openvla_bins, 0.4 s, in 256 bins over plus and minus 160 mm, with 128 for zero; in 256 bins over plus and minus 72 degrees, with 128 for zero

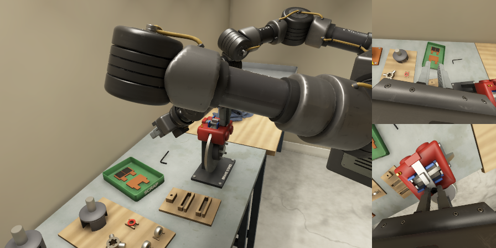R 145 -11 977, 3 88 47, 69 -35 63, 18. L -86 25 794, -56 38 74, 64 -37 67, 19. Base. Camera 687, -3 -89 -46

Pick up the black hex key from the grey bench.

128 121 125 128 128 128 62 128 128 128 128 128 128 45 128 128 128
